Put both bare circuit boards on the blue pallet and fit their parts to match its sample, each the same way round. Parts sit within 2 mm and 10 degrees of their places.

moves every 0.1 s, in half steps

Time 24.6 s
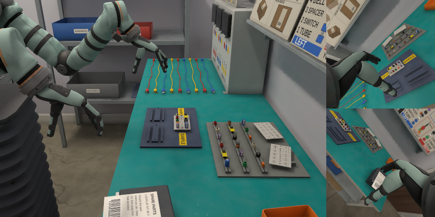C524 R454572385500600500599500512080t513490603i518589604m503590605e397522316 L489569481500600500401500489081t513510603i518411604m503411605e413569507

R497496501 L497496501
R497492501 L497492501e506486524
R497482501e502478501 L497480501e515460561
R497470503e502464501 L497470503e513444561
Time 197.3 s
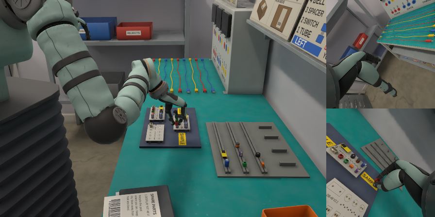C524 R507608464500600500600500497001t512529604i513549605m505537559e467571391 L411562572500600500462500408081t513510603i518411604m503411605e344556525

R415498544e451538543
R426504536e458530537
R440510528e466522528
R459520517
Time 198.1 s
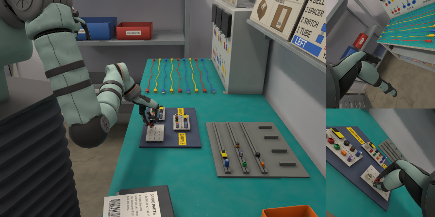C524 R488614474500600500600500497001t513529604i513549605m505537559e457578400 L411562572500600500462500408081t513510603i518411604m503411605e344556524

hold
hold
hold
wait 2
R498500499498502493500
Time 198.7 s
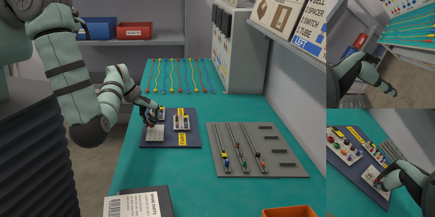C524 R488615474501600500600499497001t513529604i513549605m505537558e457578400 L411562572500600500462500408081t513510603i518411604m503411605e344556524

R496504500498504489500
R496504500
R498502499499500497500
hold
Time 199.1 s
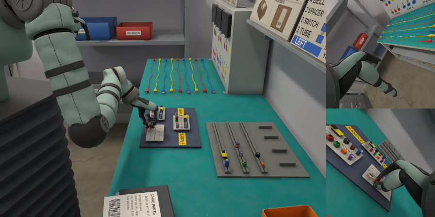C524 R488617474505600499600495496001t513529604i513549605m505537558e456579400 L411562572500600500462500408081t513510603i518411604m503411605e344556524

R499500497
R499502497
hold
R498498499
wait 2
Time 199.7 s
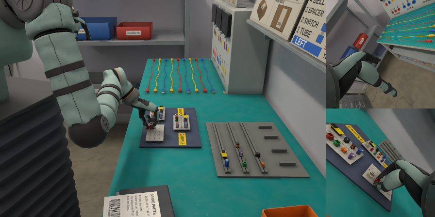C524 R488617474505600499600495496001t513529604i513549605m505537558e456579400 L411562572500600500462500408081t513510603i518411604m503411605e344556524

hold
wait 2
R498500499
hold
hold
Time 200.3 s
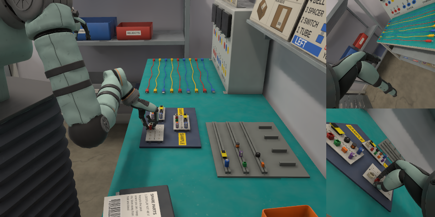C524 R488618474505600499600495496001t513529604i513549605m505537558e456579400 L411562572500600500462500408081t513510603i518411604m503411605e344556524

R498498499
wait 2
Rt500503499i500497499
Rt500501500i500499500
Rt500499500i500501500
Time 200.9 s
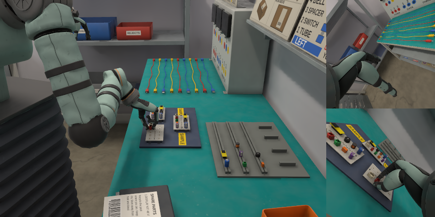C524 R488618474505600499600495496001t513529604i513549606m505537558e456579400 L411562572500600500462500408081t513510603i518411604m503411605e344556524

Rt500499500i500501500
Rt500498500i500502500
Rt500497500i499503500
Rt500495500i499506500m500500501
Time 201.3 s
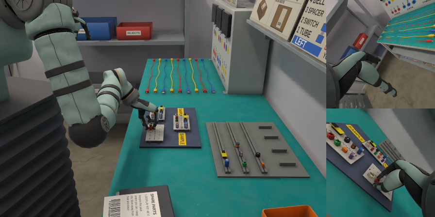C524 R488618474505600499600495496004t513527604i513550606m505537558e456579400 L411562572500600500462500408081t513510603i518411604m503411605e344556524

Rm500500502
Ri500504500m500499503
hold
R499496497m500500502
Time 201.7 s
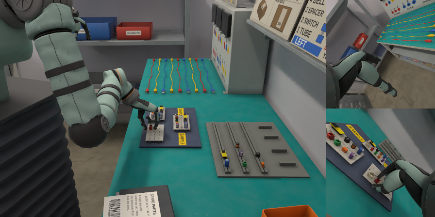C524 R488618474505600499600495496010t513523604i513556606m505536561e456579400 L411562572500600500462500408081t513510603i518411604m503411605e344556524

R499486497
R499476497e502500501
R501466496e502500501
R510458491
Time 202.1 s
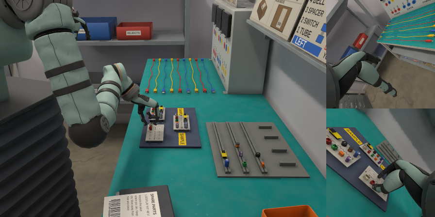C524 R489612473505600499600495496011t513523604i513556606m505537562e456579400 L411562572500600500462500408081t513510603i518411604m503411605e344556524

R528464477
R550476459
R569486443502500501500e545464444
R579492434501500503500e555450433
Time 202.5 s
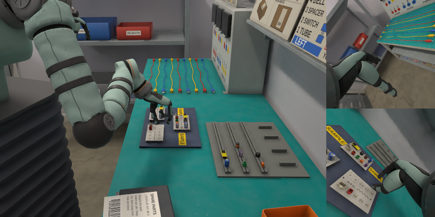C524 R501608463504600499600496496011t513523604i513556606m505537562e462574392 L411562572500600500462500408081t513510603i518411604m503411605e344556524

R585496430e552444436
R587496428e545440438
R585496430500500500500e538438444
R585496430501500503500e534438451
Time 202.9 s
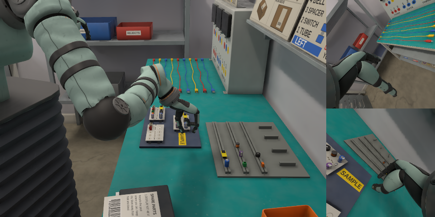C524 R521608448502600499600497496011t513523604i513556606m505537562e472561379 L411561572500600500462500408081t513510603i518411604m503411605e344556525

R585496430e529440458
R585496430
R583496429500498500500
R582496431
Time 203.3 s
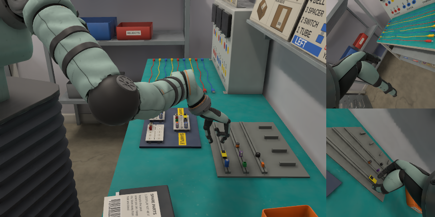C524 R541608432501600500600499497011t513523604i513556606m505537562e478548371 L411562572500600500462500408081t513510603i518411604m503411605e344556525

R573498438500500500500
R563500447
R549506457500500500500
R534512468
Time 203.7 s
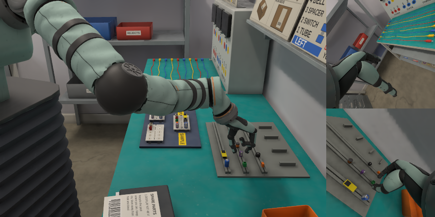C524 R554610422500600500600500497011t513523604i513556606m505537562e482543370 L411562572500600500462500408081t513510603i518411604m503411605e344556525

R520514482
R505512493500500500500
R498506499
hold
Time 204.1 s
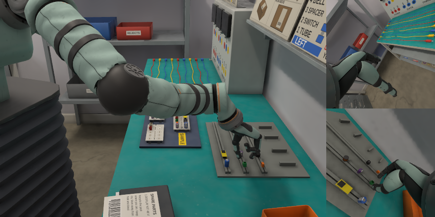C524 R556613420500600500600500497011t513523604i513556606m505537562e482544371 L411562572500600500462500408081t513510603i518411604m503411605e344556525

hold
hold
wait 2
R498504499e503500503
R498514499e504504506
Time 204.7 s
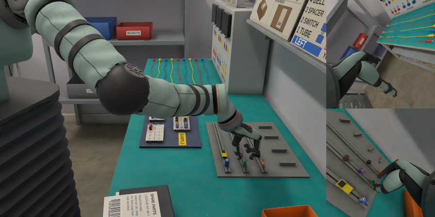C524 R556614420500600500600500497011t513523604i513556606m505537562e482544372 L411562572500600500462500408081t513510603i518411604m503411605e344556525

R498518499
R498520499
R498516499
R496510499
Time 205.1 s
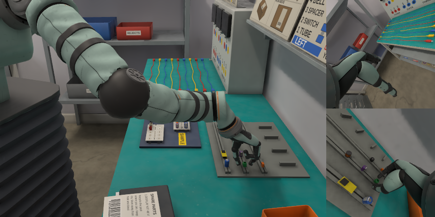C524 R556618421500600500600500497011t513523604i513556606m505537562e482546373 L411562572500600500462500408081t513510603i518411604m503411605e344556525

hold
R498498499
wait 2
Rt500503500i500496500
Rt500505500i500494500
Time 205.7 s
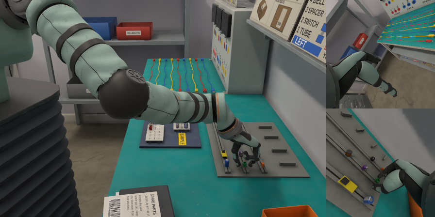C524 R556619420500600500600500497010t513523604i513556606m505537562e482547374 L411562572500600500462500408081t513510603i518411604m503411605e344556525

Ri500494500
Rt500504500i501494500
Rt500504500i501494500
Rt500504500i501494500
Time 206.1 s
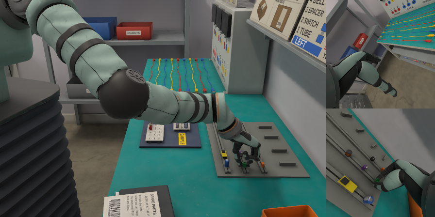C524 R556619420500600500600500497002t513528605i513549606m505537562e482547374 L411562572500600500462500408081t513510603i518411604m503411605e344556525

Rt500501500i500497499
Rt500503499i500495498m500500499
R498496499m500500498
R498488499i501497499m500500497
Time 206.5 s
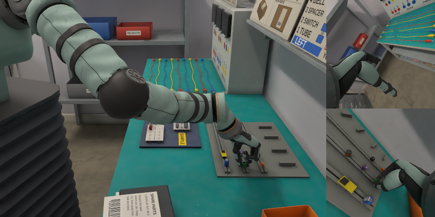C524 R556619420500600500600500497002t513528605i513547606m505537561e482547374 L411562572500600500462500408081t513510603i518411604m503411605e344556525

R496476499
R494462500
R489454506
R469458520
